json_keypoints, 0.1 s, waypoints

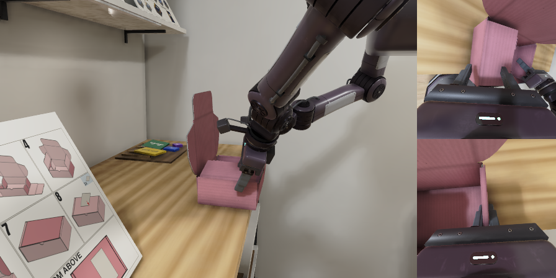R 459 -96 825, 56 9 -82, 15 -99 0, 9. L 388 115 886, 41 -40 -82, 18 -84 51, 67. Base. Camera 167 857 1137, 38 -90 -20, -92 -39 2
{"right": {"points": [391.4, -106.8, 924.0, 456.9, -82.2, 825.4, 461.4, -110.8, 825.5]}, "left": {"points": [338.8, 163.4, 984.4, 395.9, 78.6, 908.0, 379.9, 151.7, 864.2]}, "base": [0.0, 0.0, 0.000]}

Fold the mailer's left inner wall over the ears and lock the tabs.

{"right": {"points": [387.9, -109.4, 904.6, 455.6, -87.7, 807.4, 458.9, -107.4, 807.4]}, "left": {"points": [352.6, 140.7, 981.5, 402.0, 77.5, 885.6, 391.1, 142.8, 862.6]}, "base": [0.7, -0.7, 0.000]}
